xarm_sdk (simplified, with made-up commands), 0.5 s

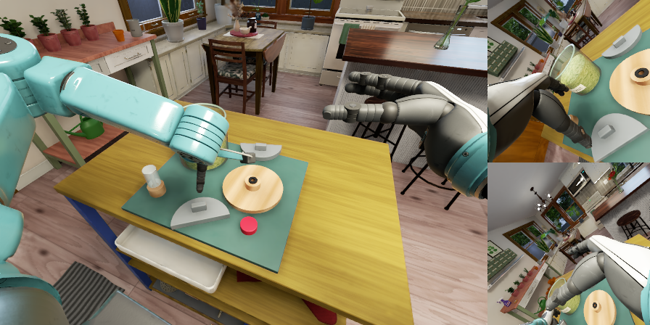R 400 26 407, 14 99 -7, 99 -15 -3, 96, tips 15 -12 123, 21 106 124, 4 106 125. L 396 295 172, 0 22 -97, -77 -62 -14, 96, tips 15 12 123, 21 -106 124, 4 -106 125. Camera 105 35 529, 67 31 -67, 42 -91 0
right.set_servo_cartesian([400.0, 26.0, 406.7, -156.6, -85.5, 58.2])
right.set_gripper_position(850)
right.move_thumb(15.0, -12.0, 123.1)
right.move_index(21.2, 105.6, 124.3)
right.move_middle(4.0, 106.3, 125.3)
left.set_servo_cartesian([396.0, 294.8, 172.4, -171.8, 9.9, -49.5])
left.set_gripper_position(850)
left.move_thumb(15.1, 11.9, 123.1)
left.move_index(21.2, -105.6, 124.3)
left.move_middle(4.1, -106.2, 125.3)

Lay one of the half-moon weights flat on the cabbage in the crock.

right.set_servo_cartesian([400.1, 26.1, 406.5, -156.4, -85.5, 58.1])
left.set_servo_cartesian([391.8, 294.4, 155.4, -171.8, 9.9, -49.4])
left.set_gripper_position(607)
left.move_thumb(15.3, -6.7, 124.4)
left.move_index(21.1, -87.2, 125.7)
left.move_middle(4.1, -89.2, 125.3)
